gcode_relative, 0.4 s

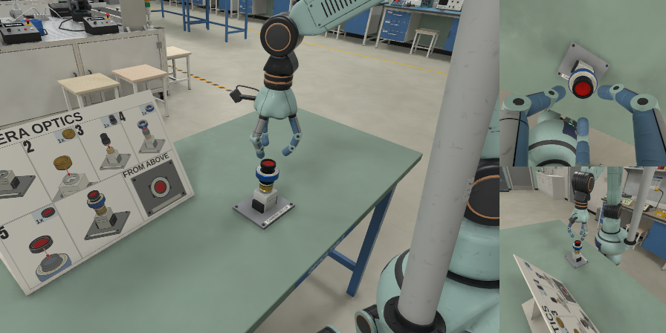R 302 245 186, 1 0 -100, 34 -94 0, 52, tips 0 -35 147, 29 14 146, -30 18 147. Base. Camera -250 598 551, 74 -40 -54, -45 -89 5

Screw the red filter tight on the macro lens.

G91 G1 X-24.4 Y-18.1 Z52.7 A0.1 B0.2 C0.0 S85.0
M100 (thumb) 0.0 -3.6 0.0
M100 (index) 4.0 3.1 -0.1
M100 (middle) -2.8 1.1 -0.1
